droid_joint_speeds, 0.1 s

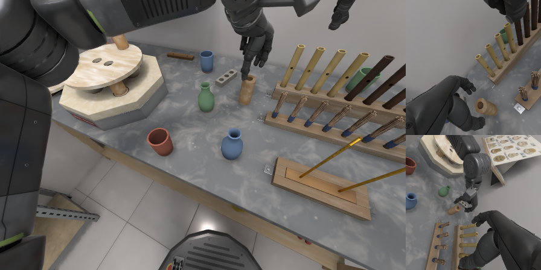R joints 152 49 -91 101 104 -79 7, 535 -179 260, 19 -18 -97, 70 71 0, 83, tips 15 -3 124, 24 96 126, 7 96 126, -10 40 66, -21 39 60. L joints 134 15 -97 79 90 -63 38, 642 -36 125, 0 1 -100, -87 49 1, 62, tips 15 -8 125, 23 -85 126, 7 -85 126, -10 -40 66, -21 -39 59. Torso joints 81. Base. Camera 251 15 361, 54 16 -83, 18 -98 -7

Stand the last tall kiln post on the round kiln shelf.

[0.00, 0.00, 0.00, 0.00, 0.00, 0.00, 0.00, 0.13, 0.000, 0.000, 0.000, 0.000, 0.000, 0.000, 0.000, 0.000, 0.000, 0.000, 0.000, 0.000, 0.000, 0.000, 0.000, -0.01, 0.00, 0.00, -0.01, 0.00, 0.00, -0.01, 0.35, 0.000, 0.000, 0.000, 0.000, 0.000, 0.000, 0.000, 0.000, 0.000, 0.000, 0.000, 0.000, 0.000, 0.000, 0.000, 0.000, 0.000, 0.000, 0.00]
